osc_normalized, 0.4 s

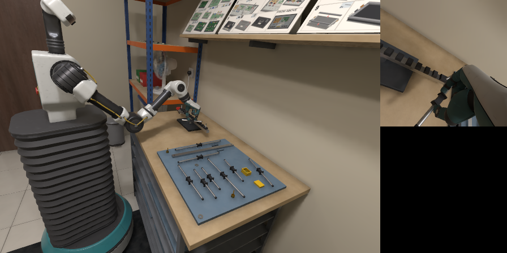R 608 -287 126, -1 0 -100, 93 -37 0, 16, tips 15 25 124, 15 67 125, 7 45 63, -10 43 56, -22 42 51. Base. Camera -63 -1043 542, 60 68 -42, 78 -62 9

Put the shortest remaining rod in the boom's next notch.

[0.319, 0.501, -0.036, 0.003, -0.009, 0.367, 0.99, 0.000, 0.000, 0.000, 0.000, 0.000, 0.000, 0.000, 0.000, 0.000, 0.000, 0.000, 0.000, 0.000, 0.000, 0.000, 0.000, 0.000, 0.000]
